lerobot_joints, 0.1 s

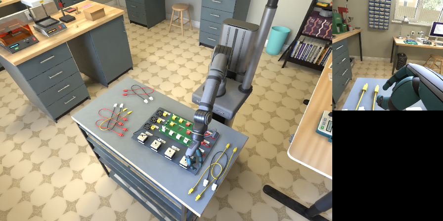R joints -28 33 -11 92 29 5 29, 628 224 953, 25 57 -78, 93 -38 1, 6, tips 13 25 103, 14 51 104, 5 37 62. Torso joints 510. Base. Camera 1006 405 1758, -51 -45 -73, -62 78 -5
{"j1.pos": -28.0, "j2.pos": 32.5, "j3.pos": -11.3, "j4.pos": 91.5, "j5.pos": 29.0, "j6.pos": 5.2, "j7.pos": 29.1, "grip.pos": 7, "thumb_x.pos": 13.2, "thumb_y.pos": 25.4, "thumb_z.pos": 103.0, "index_x.pos": 13.9, "index_y.pos": 51.4, "index_z.pos": 103.6, "middle_x.pos": 5.5, "middle_y.pos": 36.5, "middle_z.pos": 61.8, "t1.pos": 510.4, "forward.pos": 0.0, "left.pos": 0.0, "turn_left.pos": 0.0}

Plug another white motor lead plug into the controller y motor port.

{"j1.pos": -33.4, "j2.pos": 31.1, "j3.pos": -13.7, "j4.pos": 98.5, "j5.pos": 35.6, "j6.pos": -6.1, "j7.pos": 35.1, "grip.pos": 3, "thumb_x.pos": 13.4, "thumb_y.pos": 25.0, "thumb_z.pos": 103.2, "index_x.pos": 13.7, "index_y.pos": 51.5, "index_z.pos": 103.8, "middle_x.pos": 5.4, "middle_y.pos": 36.6, "middle_z.pos": 62.1, "t1.pos": 510.3, "forward.pos": 0.0, "left.pos": 0.0, "turn_left.pos": 0.0}
